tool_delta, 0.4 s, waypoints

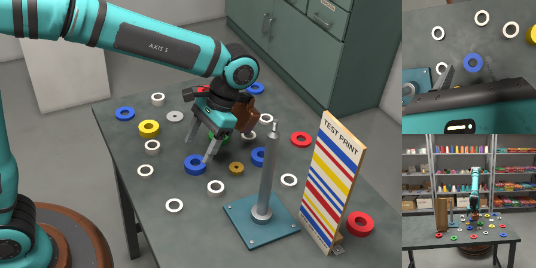R -1 741 788, -37 90 -23, -52 0 85, 73. Camera 812, 0 66 75, 100 -1 0

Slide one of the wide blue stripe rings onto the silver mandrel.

R493507515500501500500
